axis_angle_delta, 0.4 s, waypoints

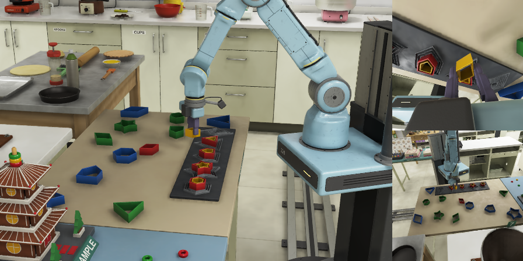R 466 -136 879, 0 1 -100, 22 -98 -1, 27. Base. Camera 919 1495 1527, -25 -90 -36, -96 27 0

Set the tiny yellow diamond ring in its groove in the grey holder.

position: -8.6 -8.4 -0.2; rotation: -0.12 0.03 -0.99 2.9; gripper: 2.2
base: 0.0 0.0 0.0
